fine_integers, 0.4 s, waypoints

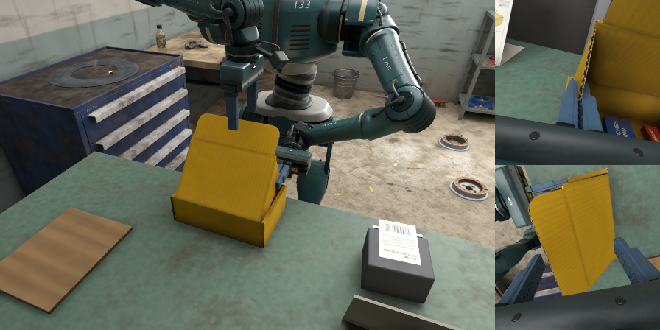R 453 30 282, 0 0 -100, 100 -3 0, 88. L 443 108 116, 100 -2 -9, -2 -100 0, 2. Base. Camera 1074 291 592, -78 -31 -55, -37 93 0
45273,2996,28218,22531,21839,-7,8766,44335,10799,11558,23040,-158,21146,219,0,0,0

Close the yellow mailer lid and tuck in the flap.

45336,2690,25344,22563,21804,49,8766,44356,10816,11503,23084,-125,21123,24,4,-15,2
